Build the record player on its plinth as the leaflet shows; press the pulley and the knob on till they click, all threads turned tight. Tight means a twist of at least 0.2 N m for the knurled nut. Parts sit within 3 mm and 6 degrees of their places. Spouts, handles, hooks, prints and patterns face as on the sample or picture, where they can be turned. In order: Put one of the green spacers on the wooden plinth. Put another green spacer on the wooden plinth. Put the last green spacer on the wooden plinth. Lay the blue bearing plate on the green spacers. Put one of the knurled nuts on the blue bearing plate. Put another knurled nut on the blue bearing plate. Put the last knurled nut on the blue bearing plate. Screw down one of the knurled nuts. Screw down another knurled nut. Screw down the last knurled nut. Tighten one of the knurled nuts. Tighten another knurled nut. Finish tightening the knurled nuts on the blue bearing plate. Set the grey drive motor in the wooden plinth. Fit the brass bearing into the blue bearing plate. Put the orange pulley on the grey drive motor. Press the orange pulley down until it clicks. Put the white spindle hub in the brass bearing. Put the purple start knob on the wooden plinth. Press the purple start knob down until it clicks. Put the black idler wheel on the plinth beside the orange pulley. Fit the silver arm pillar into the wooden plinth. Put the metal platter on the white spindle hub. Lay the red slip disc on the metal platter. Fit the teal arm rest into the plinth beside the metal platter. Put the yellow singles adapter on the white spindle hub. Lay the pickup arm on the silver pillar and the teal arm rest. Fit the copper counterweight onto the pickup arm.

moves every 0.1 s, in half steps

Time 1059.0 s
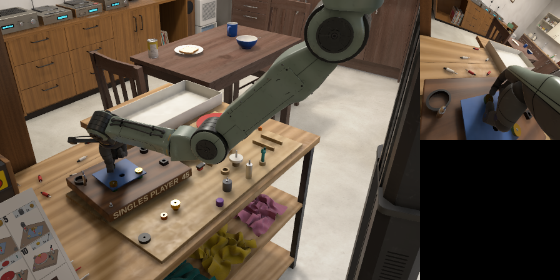C530 R419692535500600500497500600008t520536628i524574630m508553579r486550571e504629474

Rt500498500i499501500
Rt500498500i500501500
Rt500497500i500503500
Rt501496500i499507500m500499503r500499502
R500500500500498500500i499508500m500499506r500499505
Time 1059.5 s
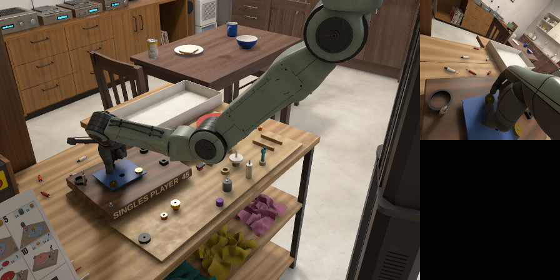C530 R418693534500600500497500600015t520532628i523580630m508553582r486549573e504628474

R500502500500486500500t502499501i499504501m500500507r500499506
R500502500500472500500i500500501m500500506r500500505
R500500502500458500500t501500500r500500503
R500498502500446500500i500499500
R500500502500440502500r500500501
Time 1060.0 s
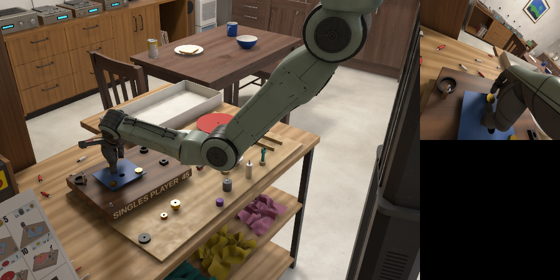C530 R418693535501600500461500592017t522531628i523582631m508552589r486548579e512634474

R498500502500438502500m500500501
R498498502500440500500
R500498500500444500500
R500500500498444502500
R500500502498444502500
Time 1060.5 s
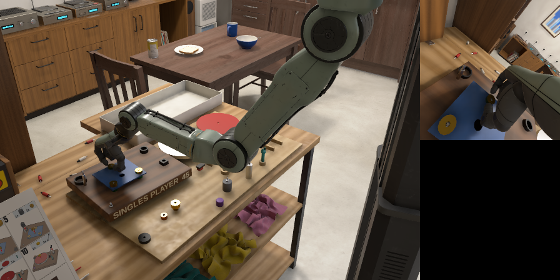C530 R418693535501600500418500557017t522531628i523582631m508552590r486549579e519637478

R500498502500444502500
R498498502500444500500
R498500502498444500500
R498500502498444500500
R500498502498442500500
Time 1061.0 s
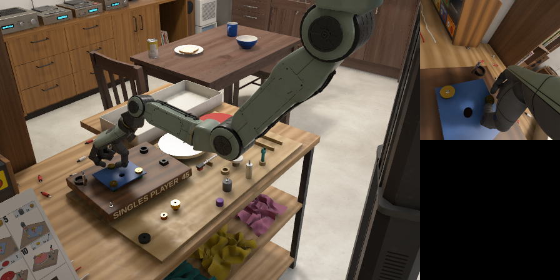C530 R417693535500600501400500506017t522531628i523582631m508552590r486549579e518633486

R500498500498442500500
R500500500498444500500
R500500502498456500500
R500498500500468500500
R500498500500482500500
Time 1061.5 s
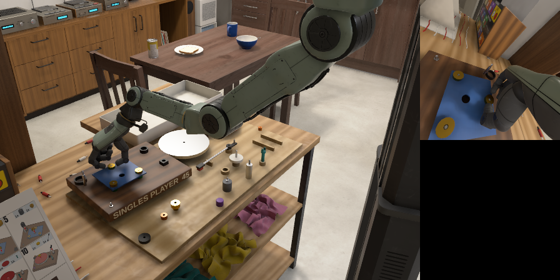C530 R417692535500600500407500464017t522531628i523582631m508552590r486549579e510623497

hold
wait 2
Rt500501500i500499500
R500498500t501504500i501495500
R500502498t501505500
R500506498t500504500i500495500
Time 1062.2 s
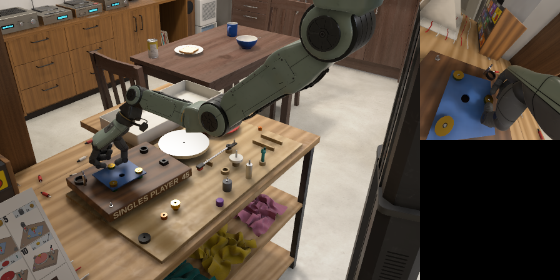C530 R417692535500600500407500464011t522534629i524578631m508552590r486549579e509622497

R500506500i501495500
Rt500497500i501495500
Rt500500499i500497499
R500504500t500502499i500497498m500500498r500500498
Rt500504499i500497498m500500497
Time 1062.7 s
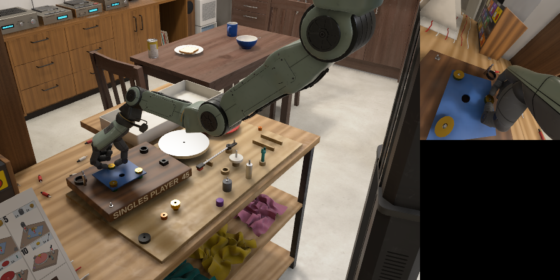C530 R417693535500600500407500464009t522534628i524574630m508552589r486549579e509622497

Rm500500497r500500497
R500502500500502500500
R500502500500520500500m500500499
R500502500500540500500
R500502500500550500500
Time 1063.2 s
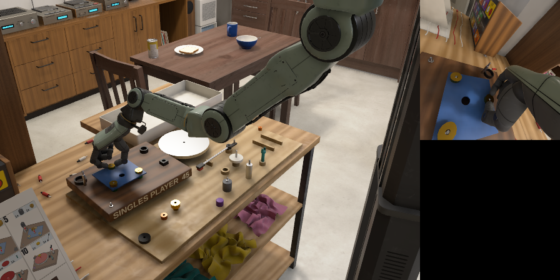C530 R417693535500600500402500478008t521536628i524574630m508552586r486549576e513627494

R500504498500552500500
R500504498500550500500
R502504498500550500500
R502504498502550500500
R502504498502550500500t503503499i501495499m500500498r500501499
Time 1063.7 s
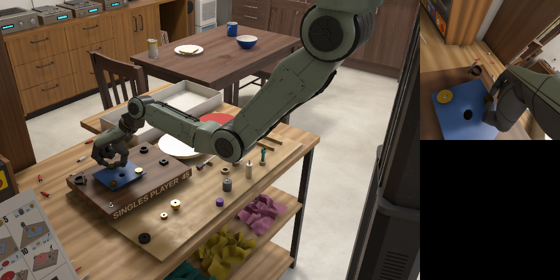C530 R418693536500600500403500526007t521537628i524574630m508552586r486549576e519635484

R500504496500550500500
R500504498500552500500
R500506498500552498500t503505498i500493498m500500499r500500498
R500506496500550498500t503503498i500496498
R498506494502550500500
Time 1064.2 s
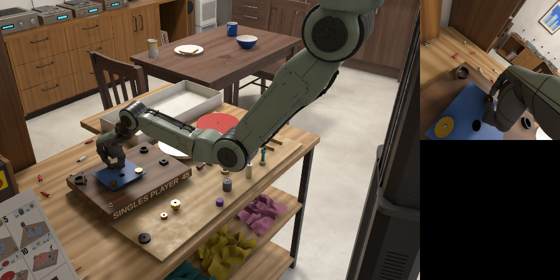C530 R418692536500600499426500567007t520536628i524573630m508552584r486549574e519637478

R498506496502548500500i500497500r500500501
R498504496500530498500
R500504498500510498500i501495499
hold
Rt502504498i501494497r500500499
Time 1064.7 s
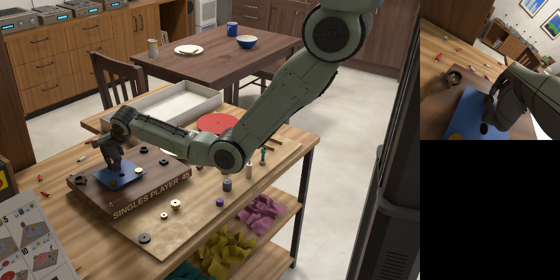C530 R418692535499600500443500582007t522537628i524574631m508552583r486549575e517637475

R498506498500504500500
R500506498500522500500
R500506498500540498500t502506498i501492497m500500499r500500499
R498504496500550498500
R498506496500552500500t504507497i502491496m500500498r500500499
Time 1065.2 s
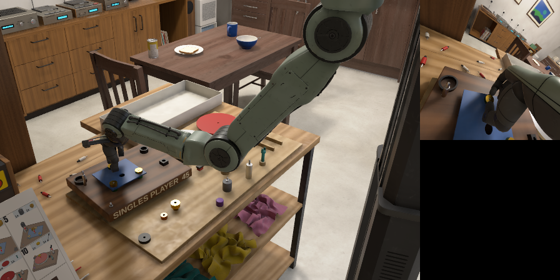C530 R418692535500600500466500594008t520537628i524575631m508552583r486549573e512634474

R500506498500550500500
R500506498500548498500t506509496i501489495r500501499
R498506498500530498500
R496506498500510498500
Rt507510495i502490496m500501498r500500499
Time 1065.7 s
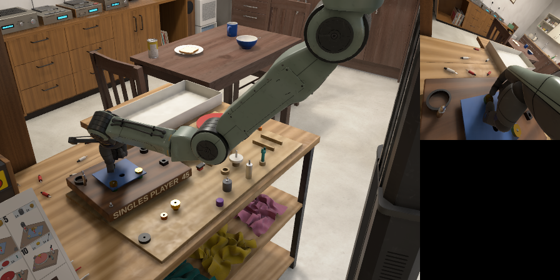C530 R419692535499600500497500600007t519537628i524574630m508552581r486550572e505629474

hold
Rt505509496i501492497m500500499
R496504498t501503499i500497499m500499501
Rt500499500i499500500r500500501
Rt500499500i500501500m500500501
Rt500498500i500501500
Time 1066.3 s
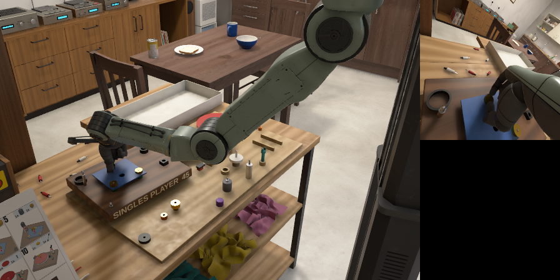C530 R419692535500600500497500600008t519536628i524574630m508552581r486550572e504629474

Rt500498500i500502500
Rt500496500i500503500
Rt501496500i499507500m500500503r500499502
Rt502498501i499507501m500500505r500499505
R500500500500488500500i499504501m500500506r500499505
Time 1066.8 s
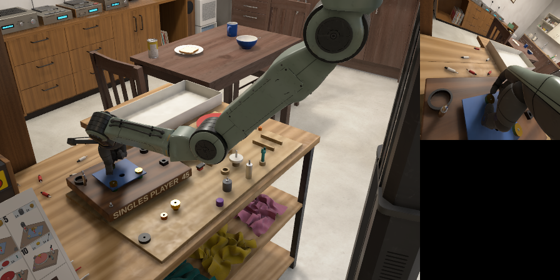C530 R418693534500600500497500600016t520531628i523581630m508553584r486549575e504629474

R500500500500472500500t502500500m499500505r500499504
R500500502500456500500i500499500r500499503
R500500502500446500500m500500502
R500500502500442502500
R498500500500440502500
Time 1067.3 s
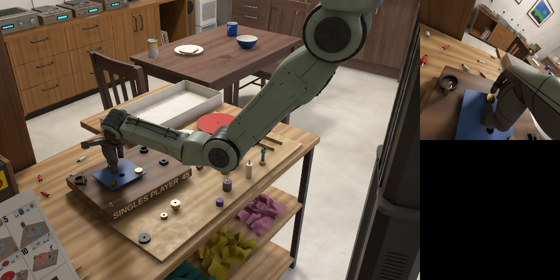C530 R418693535500600500456500590016t522531628i523582630m508552589r486548579e514635475

R498498502500440500500
R500498502498442500500
R500500502498444502500
R498500502500444502500
R498498500500444502500
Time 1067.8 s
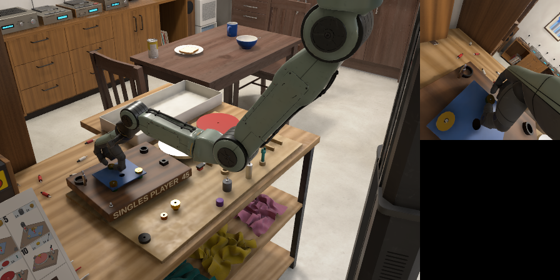C530 R418693535500600501415500552016t522531628i523582630m508552589r486548579e520637479

R500498500498444500500
R500500502498444500500
R498500502498444500500
R500500502498442500500
R500498502498442500500
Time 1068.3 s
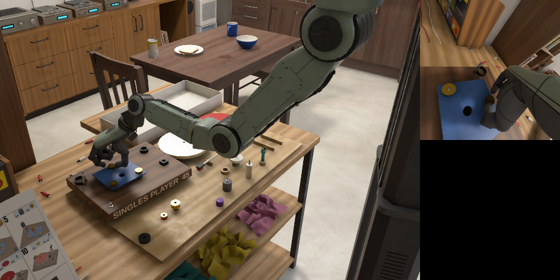C530 R417693535500600500400500500016t522531628i523582630m508552589r486548579e516632488

R500498500498444500500
R500498500500454500500
R500500500500468500500
R500500500498484500500
R500498500498494500500
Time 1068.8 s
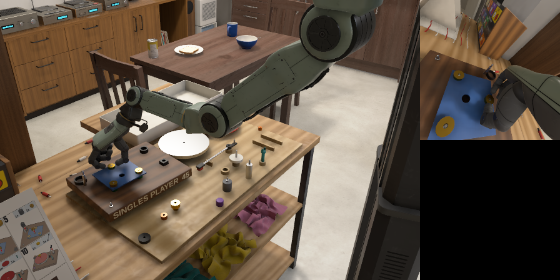C530 R417692535500600500407500464016t522531628i523582630m508552589r486548579e510623497

hold
hold
Rt500501500i500499500
R500498500t500504500i500495500
R500502500t500505500
R500506500i501495500
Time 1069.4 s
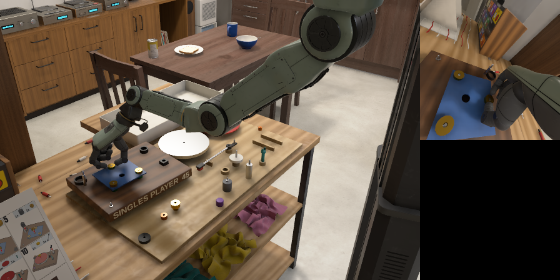C530 R417693535500600500407500463011t522535628i523577631m508552589r486548579e509622498

R500506500i501495500
Rt500497500i501495500
Rt500500499i500498499
Rt500502499i500497498m500500498r500501498
Rt500504499m500500497
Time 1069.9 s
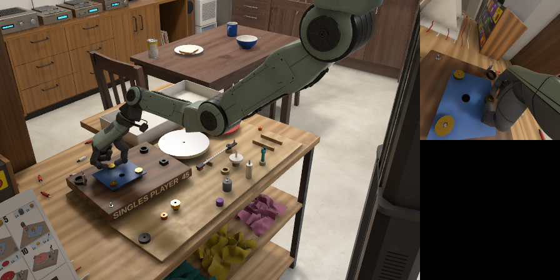C530 R417693535500600500407500463009t522535628i524574630m508553588r486549578e509622498

Rr500500497
R500502498500504500500m500500498r500500498
R500502500500522500500i501496499
R500502500500540500500
R500502500500548500500
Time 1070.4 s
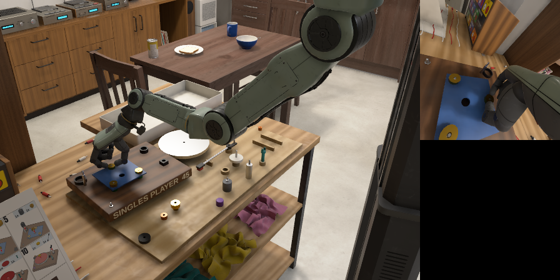C530 R417693535500600499401500483008t521536628i524575630m508553586r486549576e513627494

R500504498500550500500
R500504498502552500500
R500504498502550500500
R502504498500550500500
R502504498500550500500t503503499i500496498m500500499r500500499
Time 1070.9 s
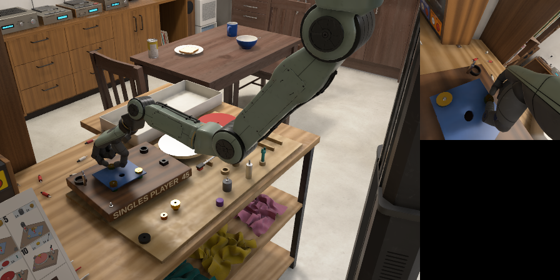C530 R418693535500600499405500530008t521537628i524574630m508553586r486549576e519635484

R500504498502550500500
R500504498502552500500t503504499i500494498m500500498r500500498
R500504496500552498500
R498506494500550498500t504505497i501494498m500500498
R498506494502550500500
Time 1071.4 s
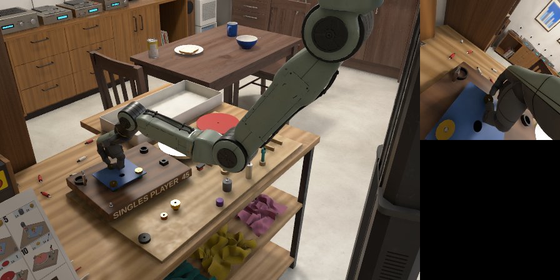C530 R418692535499600500429500571007t521536628i524574630m508553583r486549574e519637477

R498506496502548500500
R498504498500530498500
R500504498t503506497i501493497m500500499r500501499
hold
Rt503508497i501491497m500500499r500501499
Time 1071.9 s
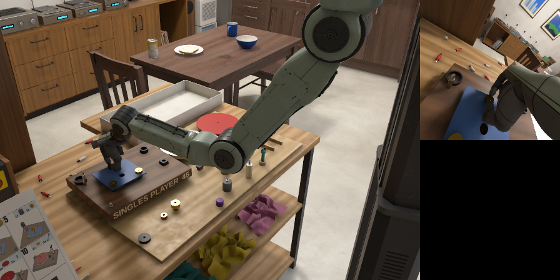C530 R418692535500600500443500582007t521537628i524574630m508553582r486550573e517637475

R500504498500504500500
R500506498500522500500t504509496m500500499r500500499
R500506496500542498500t504510496i502490496
R502506496500550498500
R500506496500552500500t505511495i502488494m500500499r500500498
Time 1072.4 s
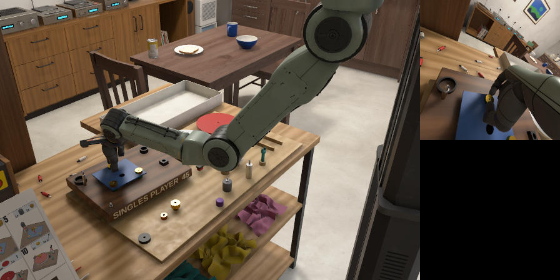C530 R418692535499600500470500595008t519537628i524575631m508553581r486550572e512634474

R500506496500552500500
R500506498500548498500t507512494i501487494m500501498
R498506498500530498500
Rt508513494i502488495r500501499
hold
Rt508515493i502487494m500500499r500501499
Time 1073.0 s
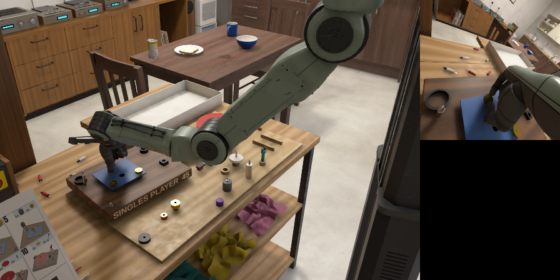C530 R419692535499600500496500600007t518537628i524573630m508554579r486551569e505629474

R494504498t507511495i502490496
R494502498t502504499i500496499
R494500498t500499500i500501500m500500501r500499501
hold
Rt500498500i500501500
Rt500498500i500501500
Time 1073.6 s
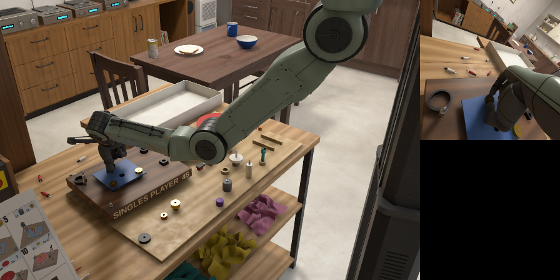C530 R418692535500600500497500600010t518535628i524575630m508554579r486550570e504629474

Rt500497500i500503500
Rt500497500i499505500
hold
Rt502499500i499503500m500499505r500499504
Rt503499500m500500507r500499506
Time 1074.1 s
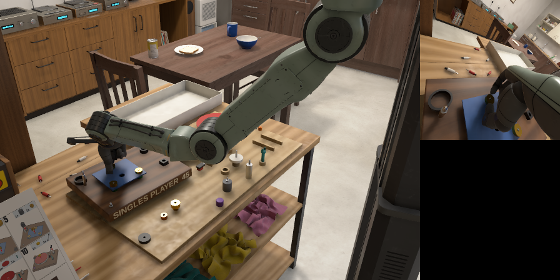C530 R418692535500600500497500600015t519532628i523580630m508553582r486549572e504629474

Rm500500507r500499507
R502496500t502500500m500500505r500499505
R504482498500492500500i500500501m500499503
R508470499498482500500m500499502r500500502
R516476497500466500500
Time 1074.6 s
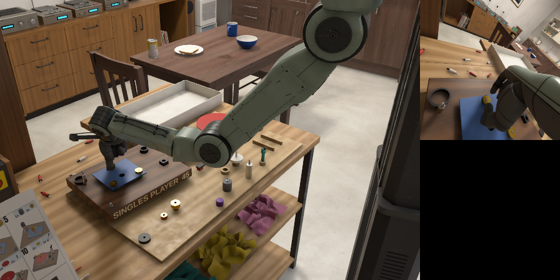C530 R419688534500600500487500599015t522532628i523581631m508552589r486548579e507631474

R522492496500452500500
R525502494500446500500
R522500496500446500500
R524502496500446500500
R525500494500446500500
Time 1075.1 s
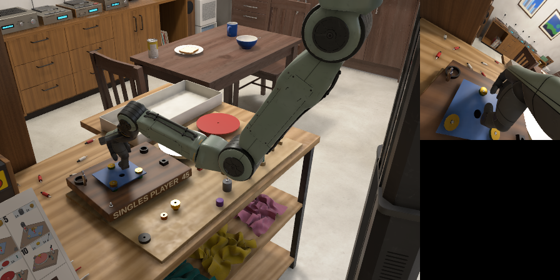C530 R426688533501600500439500579015t522532628i523581631m508552589r486549580e523640473

R525500494498446500500
R522500496498446500500
R524502496500446502500
R524502496500446502500
R524500496498446500500
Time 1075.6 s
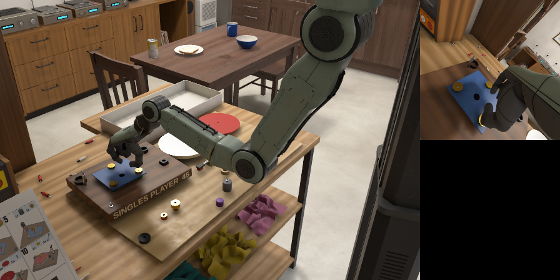C530 R433688531500600501408499538015t522532628i523581631m508552589r486549580e532644475

R524502496498446498500
R522502496498446498500
R523502494498446500500
R522500496500446500500
R522502496500448500500
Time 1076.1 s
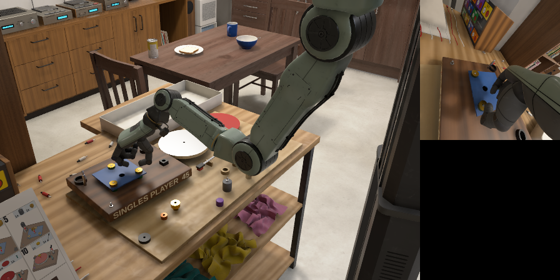C530 R439688530499600501401499487015t522532628i523581631m508552589r486549580e533642481

R518504495498458498500
R512504497498470498500
R506502500
hold
hold
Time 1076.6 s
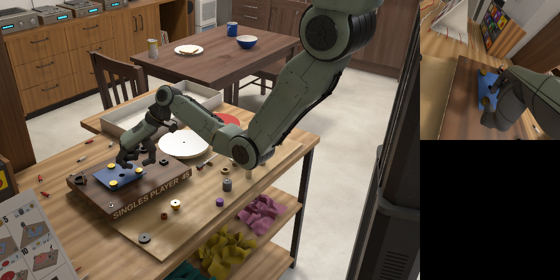C530 R441688529500600500405500469015t522532628i523581631m508552589r486549580e531640485

R500500498500498500500
hold
R500500500
R500502500t500501501i500498500
R502512500t500505501i500495500
R502524500500502498500i500495500
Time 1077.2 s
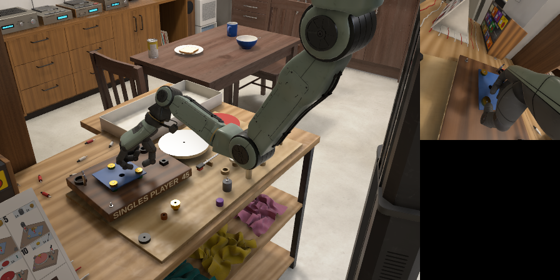C530 R442690529500600500405500468013t522533629i523579631m508552589r486549580e531640485

R502522500t500504500i501495500
R500514500500500500500i501495500
Rt500497499i500499499
Rt500501498i500497498m500500499r500500499
Rm500500498r500500498
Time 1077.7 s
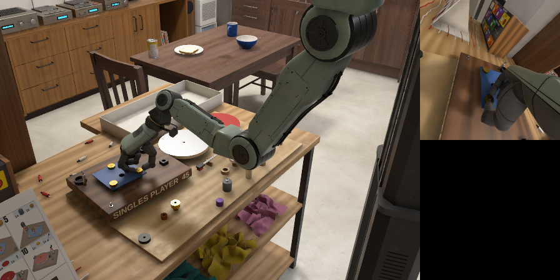C530 R442693529500600500405500469009t522535628i524575630m508552589r486549579e531640485

R502504500i501496499m500500497r500500497
hold
hold
R502504500500522500500r500500499
R502504500500542500500m500500499
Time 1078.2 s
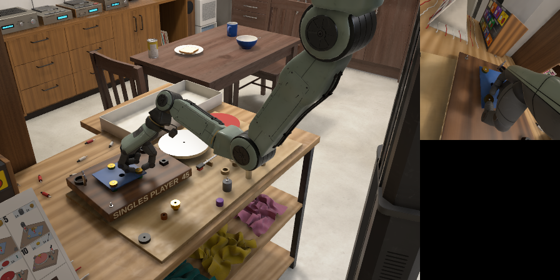C530 R442693529500600500403500475008t522536628i524575630m508552586r486549576e532641483

R504504500500550500500
R504504500500550500500
R502504500500550500500
R502506500500552500500
R502506498500552500500
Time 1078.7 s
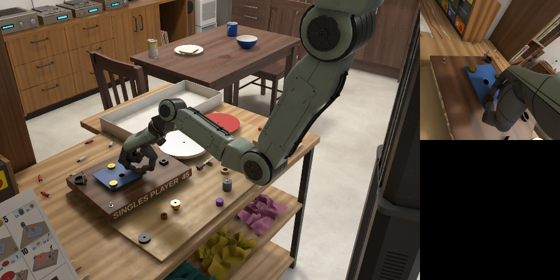C530 R442692530500600499403500522007t521536628i524574630m508552585r486549576e539646474

R502506496500550500500t503502500
R502504498502550498500
R502504498502550498500t502503499i500495498m500500499r500500499
R502506498500552500500
R502506498500552500500t503504498i501494498m500500499r500501499
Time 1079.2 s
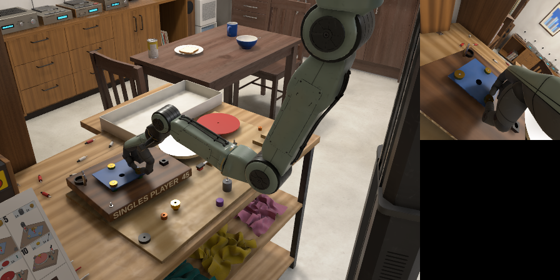C530 R443692529500600499424500565007t521536628i524574630m508552584r486549575e540647468

R502506498500550498500
R500504498500548498500t504505498i501493497m500501498r500501499
R500504498502530500500
R500506498502512500500t504507497i501492497r500500498
hold
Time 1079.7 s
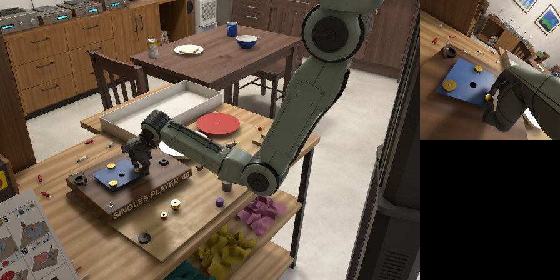C530 R443692529499600500448499585008t520536629i524574630m508553582r486550574e538647466

hold
R500506498498522498500
R500506498498542500500
R498506496500550500500
R498506496500552498500t506508496i501492497m500500499
